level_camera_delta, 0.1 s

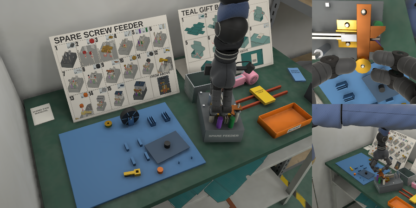R 186 597 622, 0 100 -1, -3 -1 -100, 22, tips 0 -23 159, 15 21 160, -15 21 160. Base. Camera 734, 0 69 73, 100 0 0

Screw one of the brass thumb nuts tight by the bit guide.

R499501499500488500499t500501500i500500500m500500500 B500500500
